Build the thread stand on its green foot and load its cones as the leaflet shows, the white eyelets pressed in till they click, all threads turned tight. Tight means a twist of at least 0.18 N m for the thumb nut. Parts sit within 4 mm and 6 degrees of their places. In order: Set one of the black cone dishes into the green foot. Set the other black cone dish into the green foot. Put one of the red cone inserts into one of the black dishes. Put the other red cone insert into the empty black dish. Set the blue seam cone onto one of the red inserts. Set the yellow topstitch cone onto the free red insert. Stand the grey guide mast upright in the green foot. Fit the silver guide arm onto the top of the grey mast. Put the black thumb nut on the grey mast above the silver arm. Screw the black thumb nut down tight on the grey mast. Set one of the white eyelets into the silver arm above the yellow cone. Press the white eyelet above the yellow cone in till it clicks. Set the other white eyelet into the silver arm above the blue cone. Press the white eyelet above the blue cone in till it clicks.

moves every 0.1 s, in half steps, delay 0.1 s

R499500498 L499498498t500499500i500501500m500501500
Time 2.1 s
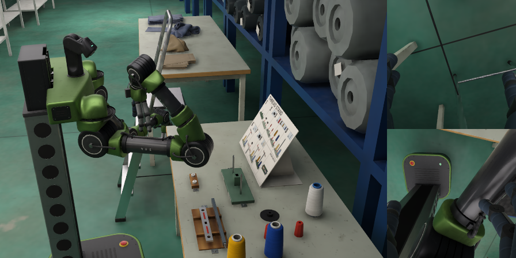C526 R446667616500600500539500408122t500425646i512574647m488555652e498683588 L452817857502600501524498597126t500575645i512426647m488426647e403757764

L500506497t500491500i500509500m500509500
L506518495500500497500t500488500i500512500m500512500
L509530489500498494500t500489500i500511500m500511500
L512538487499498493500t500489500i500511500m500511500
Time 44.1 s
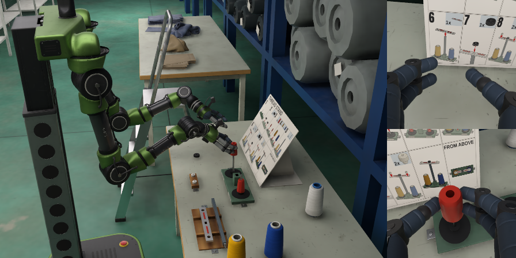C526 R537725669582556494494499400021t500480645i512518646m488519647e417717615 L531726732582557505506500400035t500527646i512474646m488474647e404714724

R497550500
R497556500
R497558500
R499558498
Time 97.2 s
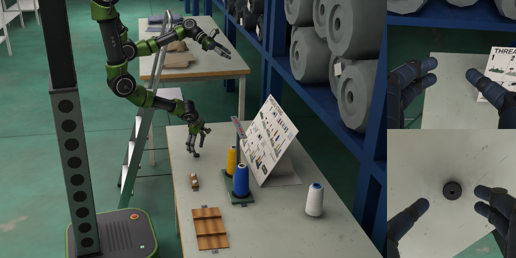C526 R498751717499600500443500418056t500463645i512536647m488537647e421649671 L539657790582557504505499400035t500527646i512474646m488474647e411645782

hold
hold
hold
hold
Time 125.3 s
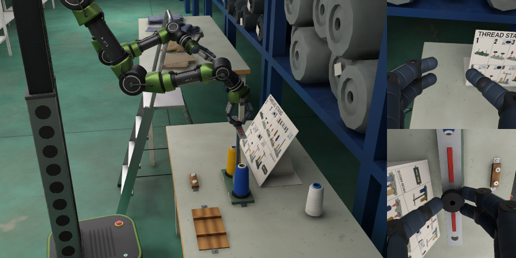C526 R541685649500600500401500486020t500481644i512519646m488517646e437639651 L519657775582557504505499400035t500527646i512474646m488474647e391645767

R497494500500484500500t500503499i500497499m500499499
R498494501500466500500t500499500i500501500m500501500
R497492503500438500500t500498500i500502500m500502500
R496492501500412500500t500498500i500502500m500502500
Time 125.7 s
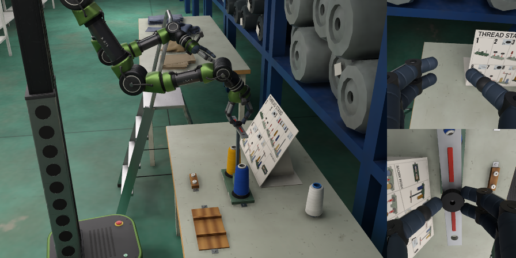C526 R541685650500600500404500474023t500479645i512520647m488518646e438639650 L519657775582557504505499400035t500527646i512474646m488474647e391645767

R496494501500396500500
R496498501500390500500
R498498501502388499500
R497498503503388500500i500501500m500502500
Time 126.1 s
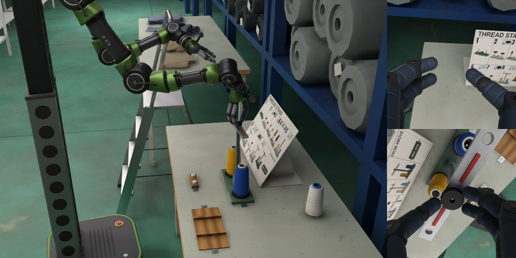C526 R540684650500600499437499422026t500478645i512522647m488520646e442636647 L519657775582557504505499400035t500527646i512474646m488474647e391645767

R498498501503388500500t500499500
R496500501500388500500i500501500
R496500501500388500500t500498501m500502501
R494500502500394500500i500501500
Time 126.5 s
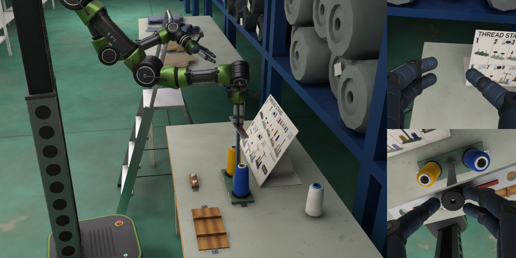C526 R540684650500600499501499400028t500477645i512523647m488522646e453628644 L519657775582557504505499400035t500527646i512474646m488474647e391645767

R494498502501426502500
R496498501
hold
hold
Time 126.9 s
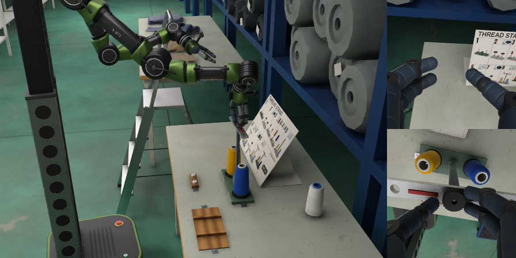C526 R540685650500600500541500409030t500476646i512523647m488523647e461621644 L519658775582557504505499400035t500527646i512474646m488474647e391645767

hold
hold
hold
R498498501
hold
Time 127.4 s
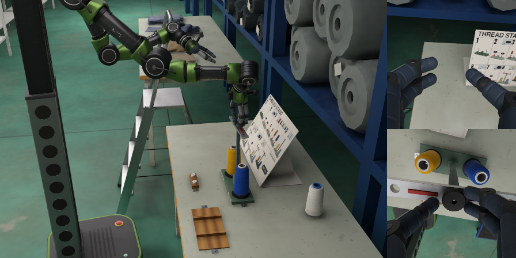C526 R540685650500600500541500409030t500476646i512523647m488523647e461620644 L519657775582557504505499400035t500527646i512474646m488474647e391645767

R498498501
hold
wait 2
R497498500500488500500t500502500i500499500m500499500
R496498498500480500500t500507498i500495499m500495499
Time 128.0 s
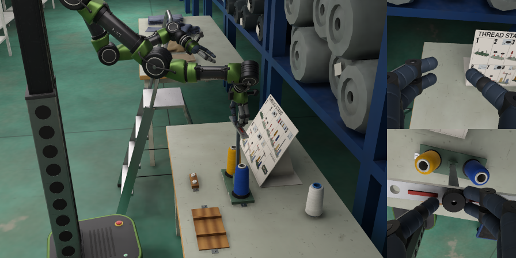C526 R540685650500600500541500409030t500476646i512523647m488523647e462620644 L519657775582557504505499400035t500527646i512474646m488474647e391645767

R496498501t500504500i500496500m500496500
R496498501499502498500t500505499i500496499m500496499
R498498501499544498500t500511496i500491497m500491497
R498498501499586498500t500519492i500486495m500485495
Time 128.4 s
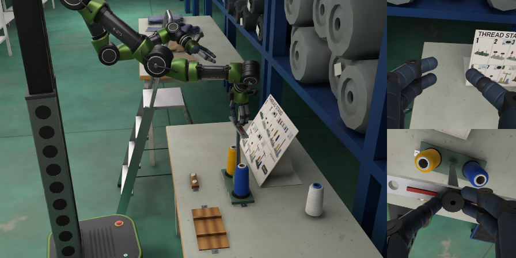C526 R540685650500600500545500411022t500480645i512520646m488520646e463619644 L519658775582557504505499400035t500527646i512474646m488474647e391645767

R497498500500614500500t500516493m500486495
R497496500502624499500t500516494
R498496501502626499500t500515494
R497496503502624499500m500487496
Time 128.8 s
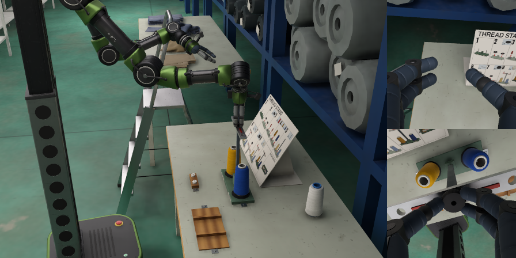C526 R541685649499600499480499402019t500483644i512519646m488519646e453628644 L519657775582557504505500400035t500527646i512474646m488474647e391645767

R497496503502624499500t500514495
R498496501500624497500i500488496m500488496
R498496501499626498500
R498496501499618498500t500513495
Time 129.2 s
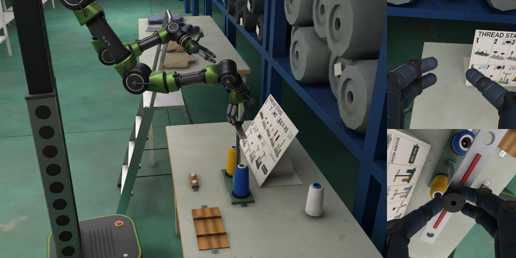C526 R541685649499600500418499443019t500482644i512519646m488519646e442636647 L519657775582557504505499400035t500527646i512474646m488474647e391645767

R498496501500582497500i500489496m500489496
R498496501500542497500i500490497
Rt500512496
hold
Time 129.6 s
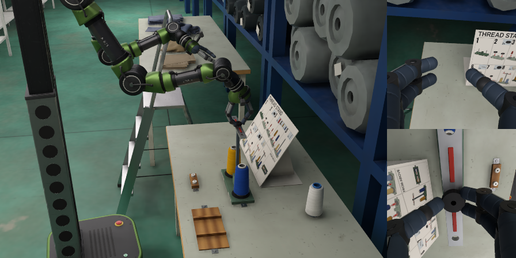C526 R541685649500600500401500486019t500482644i512519646m488519646e437639650 L519657775582557504505499400035t500527646i512474646m488474647e391645767

Rm500490497
hold
Rt500511496i500491497
Rm500491497
R496496501t500510496
Ri500492497
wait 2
R496494501500484500500t500505499i500496499m500496499
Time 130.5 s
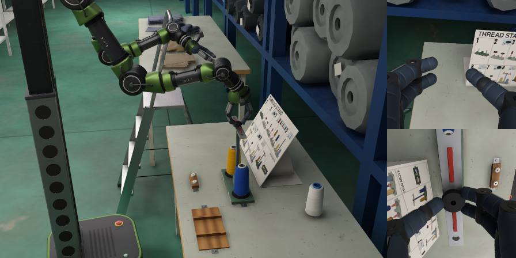C526 R541685649500600500401500486020t500482644i512519646m488519646e437639651 L519657775582557504505499400035t500527646i512474646m488474647e391645767

R496492501500466500500t500500501i500499500m500499500
R497492500500436500500t500499500i500501500m500501500
R498492501500412500500t500498500i500503500m500503500
R498494501500396500500t500498499
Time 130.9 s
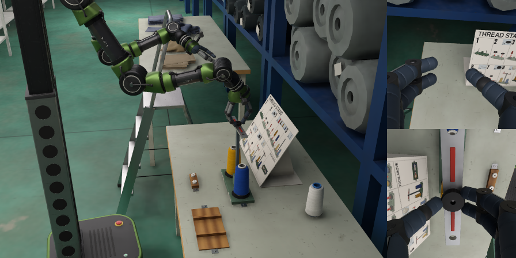C526 R541685650499600500405499468023t500480645i512520646m488520647e438638650 L519657775582557504505499400035t500527646i512474646m488474647e391645767

R497496503502390499500
R496498501502388499500
R497498503502388499500t500498500m500501500
R497498500500388500500i500501500
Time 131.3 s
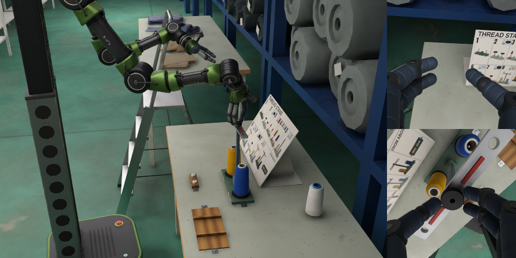C526 R540684650500600499444499417027t500478645i512522646m488522647e445634646 L519657775582557504505499400035t500527646i512474646m488474647e391645767

R496500501500388500500t500498501m500501500
R496500501501388502500
R494500502501396502500
R497498503501428502500
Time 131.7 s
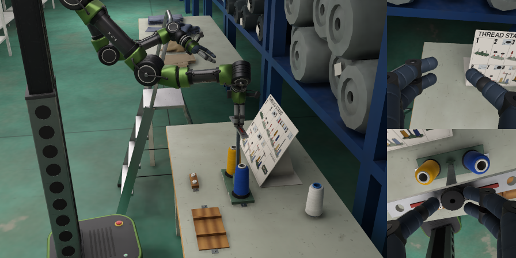C526 R540685650500600499509499400030t500476645i512523646m488523647e455626644 L519657775582557504505499400035t500527646i512474646m488474647e391645767

R496498501500464500500
R496498501500488500500
hold
hold
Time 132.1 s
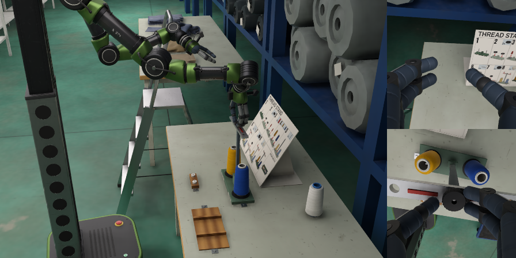C526 R540685650500600500541500409030t500476646i512523646m488523647e461621644 L519658775582557504505499400035t500527646i512474646m488474647e391645767

hold
R500498500500490500500t500504500i500496500m500496500
R500498500500480500500t500505500i500495500m500495500
R498496501500484500500t500501500i500499500m500499500
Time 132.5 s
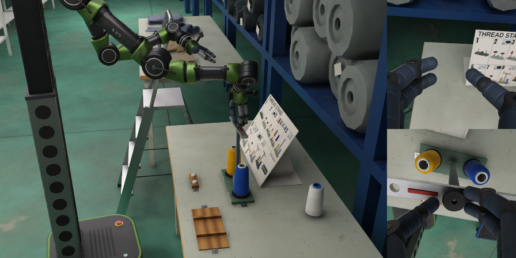C526 R540685650500600500542500409029t500477646i512523646m488522647e461620644 L519657775582557504505499400035t500527646i512474646m488474647e391645767

R496498501500502500500t500506498i500496499m500496499
R497498500499546498500t500512495i500491497m500491497
R497498500499586498500t500517493i500486495m500486495
R497498500500614500500
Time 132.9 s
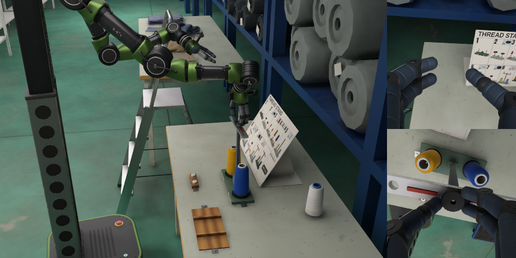C526 R540685650500600500541500409022t500481645i512520646m488519646e462620644 L519658775582557504505499400035t500527646i512474646m488474647e391645767

R497496503502622499500t500515494i500487496m500486495
R498496501502626499500t500516494
R498496501502626499500
R498496501502626499500
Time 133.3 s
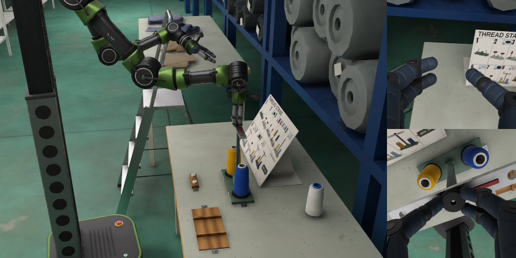C526 R541685649500600499471499404020t500482644i512519646m488519646e449631645 L519657775582557504505500400035t500527646i512474646m488474647e391645767

R498496501499624498500
R498496501499624498500t500514495
R498496501500618497500
R498496501500582497500
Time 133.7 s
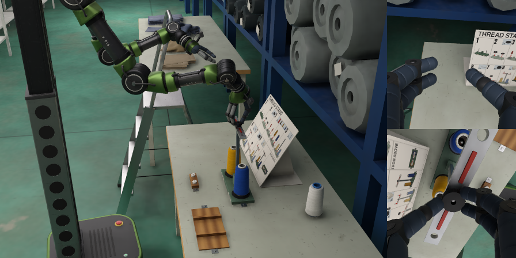C526 R541685649499600499413499451020t500482644i512519646m488519646e440637648 L519657775582557504505499400035t500527646i512474646m488474647e391645767

R498496501500542497500t500514495i500489496m500488496
hold
hold
Rt500513495m500489496
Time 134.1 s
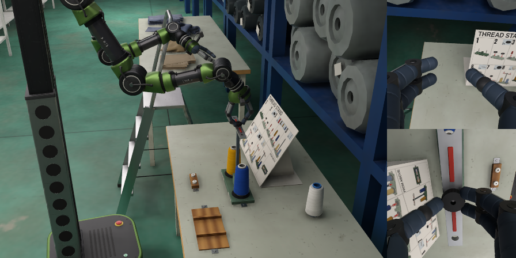C526 R541685649500600500401500486020t500481644i512519646m488518646e437639650 L519657775582557504505499400035t500527646i512474646m488474647e391645767

R496496501500498500500t500510497i500492498m500492498
R496494501500484500500t500503499i500497499m500497499
R496494501500466500500t500499500i500501500m500501500
R496492501500436500500t500498500i500502500m500502500
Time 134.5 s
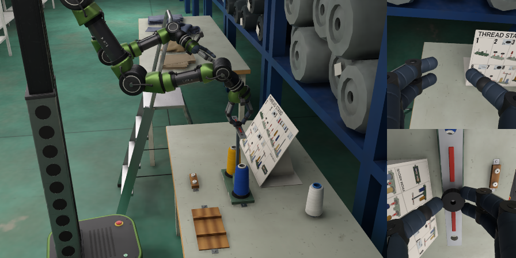C526 R541685649500600500402500481022t500480645i512519646m488519646e437639650 L519657775582557504505499400035t500527646i512474646m488474647e391645767

R497492503500412500500t500498500i500502500m500502500
R498494501500396500500
R497496503500390500500
R497498500500388500500i500501500m500501500
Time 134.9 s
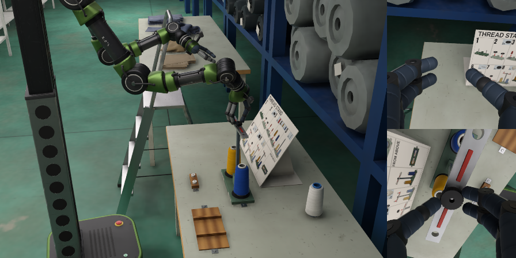C526 R541684650500600499425499434026t500478645i512521646m488521646e441637648 L519657775582557504505499400035t500527646i512474646m488474647e391645767

R497498503502388499500t500499500m500501500
R496498501503388500500i500501500m500501500
R496500501501388502500t500498500i500501500m500501500
R496500501500388500500m500501500
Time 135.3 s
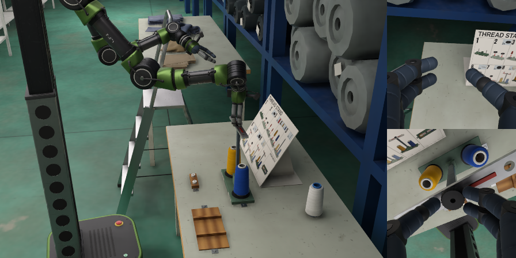C526 R540684650500600499484499401028t500477645i512522647m488522647e450631645 L519657775582557504505499400035t500527646i512474646m488474647e391645767

R496500501500396500500i500501500
R497500503501428502500t500499501m500501500
R496498501501464502500
hold
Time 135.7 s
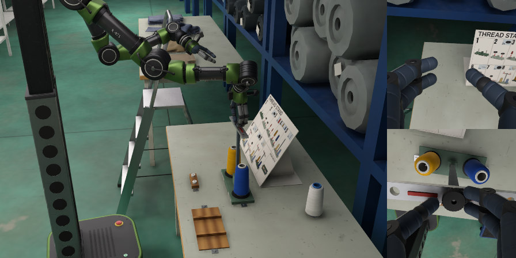C526 R540685650500600500538500408031t500476645i512523647m488523647e460621644 L519657775582557504505499400035t500527646i512474646m488474647e391645767

hold
hold
hold
R498498501
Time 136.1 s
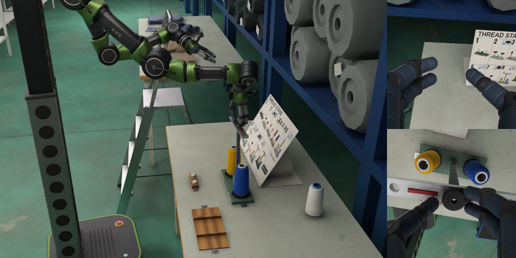C526 R540685650500600500541500409031t500475646i512523647m488523647e461620644 L519657775582557504505499400035t500527646i512474646m488474647e391645767

R498498501500494500500t500505500i500495500m500495500
R498498501500482500500
R496498501500480500500t500503499i500498500m500498500
R496498501500490500500t500510497i500493498m500493498
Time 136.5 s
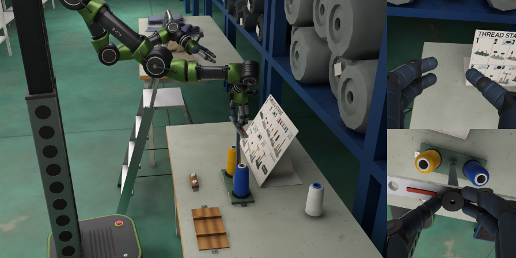C526 R540685650500600500546500411024t500479646i512521647m488520647e462619644 L519657775582557504505499400035t500527646i512474646m488474647e391645767

R496498501499524498500t500516494i500488496m500489496
R498498501499568498500t500515494i500487495m500489496
R497498500500602500500t500511496i500488496m500491497
R498496501502620499500t500507498i500491497m500494498
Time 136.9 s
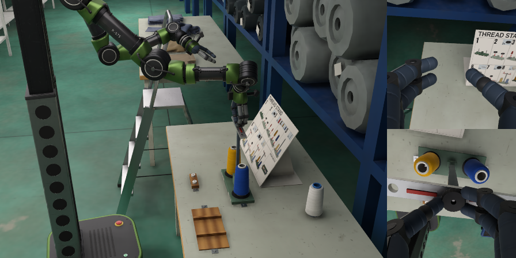C526 R540685650500600499526499404020t500482645i512520646m488518646e460621644 L519658775582557504505499400035t500527646i512474646m488474647e391645767

R498496501502624499500
R498496501502626499500t500506498i500492498
R498496501500624500500m500495499
R498498501500624500500
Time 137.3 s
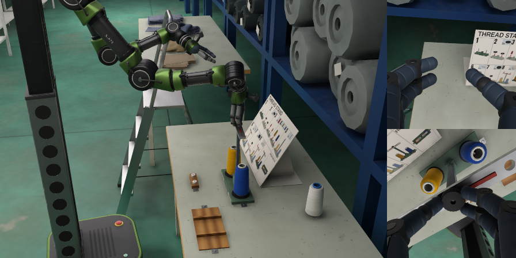C526 R541685649499600500453499412020t500481645i512520646m488518646e448632645 L519657775582557504505500400035t500527646i512474646m488474647e391645767

R498498501499624498500t500508498
R497498500499626498500
R498496501500602497500t500508497i500491497m500494498
R498496501500562497500
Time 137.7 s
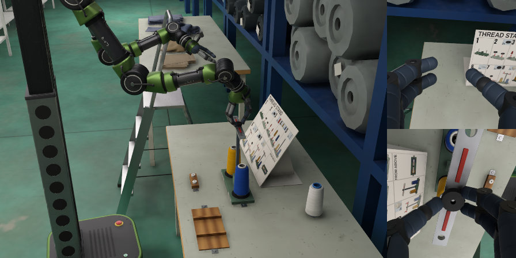C526 R541685649499600500405499469020t500481645i512520647m488518646e439638649 L519657775582557504505499400035t500527646i512474646m488474647e391645767

Rt500505498i500494498m500496498
Rt500503499m500497499
Rt500504499
Rt500506498i500493498m500496499
Rt500507498
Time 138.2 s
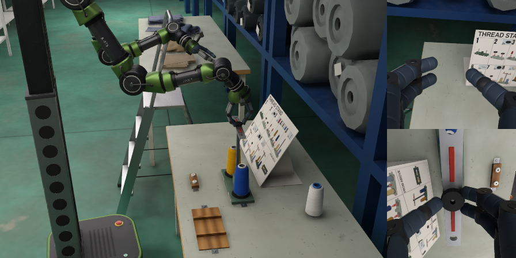C526 R541685649500600500401500486021t500480645i512520647m488518646e437639650 L519657775582557504505499400035t500527646i512474646m488474647e391645767

R496496501500492500500t500504499i500497499m500498499
R497494503500476500500t500499500i500501500m500501500
R496494501500452500500t500498500i500502500m500502500
R496492501500424500500t500497500i500502500m500503500
R497494500500402500500t500497500i500502500m500503500
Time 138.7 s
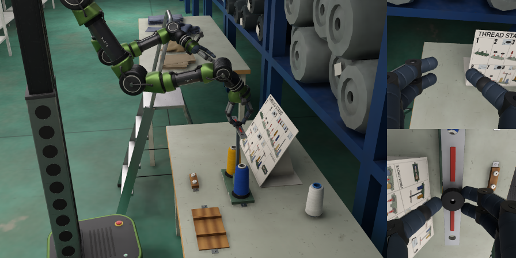C526 R541685650500600500404500473024t500479645i512521647m488519646e438638650 L519657775582557504505499400035t500527646i512474646m488474647e391645767

R498496501500392500500
R498498501502388499500m500502500
R498496501502388499500t500499500m500502500
R497498503502388499500
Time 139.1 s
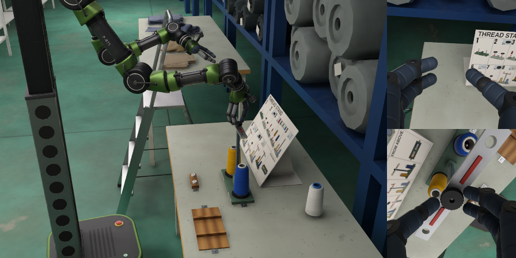C526 R541684650500600499437499422029t500476645i512523647m488522646e444635646 L519657775582557504505499400035t500527646i512474646m488474647e391645767

R496498501500390500500
R496500501501390502500
R496500501501388502500
R496500501501408502500
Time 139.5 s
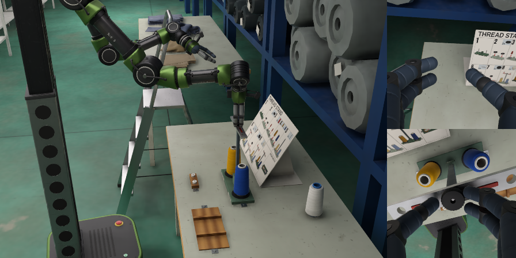C526 R540685650500600499500499400030t500476645i512523647m488523646e454627644 L519657775582557504505499400035t500527646i512474646m488474647e391645767

R497498503500446500500
R496498501500478500500
hold
hold
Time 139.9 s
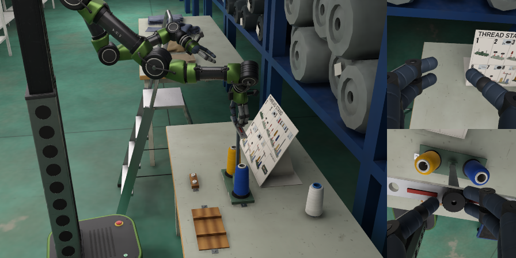C526 R540685650500600500541500409030t500476645i512523647m488523646e461620644 L519658775582557504505499400035t500527646i512474646m488474647e391645767

hold
hold
R498498501
R500498500
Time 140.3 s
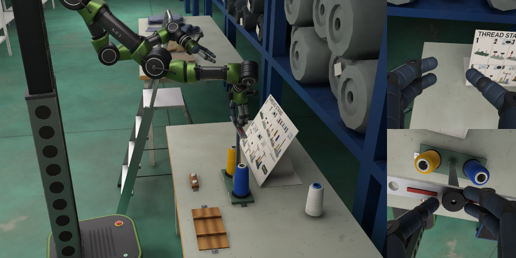C526 R540685650500600500541500409030t500476645i512523647m488523646e461620644 L519657775582557504505499400035t500527646i512474646m488474647e391645767

hold
hold
hold
R496498501500488500500t500504500i500495500m500496500
R496498501500480500500t500505500
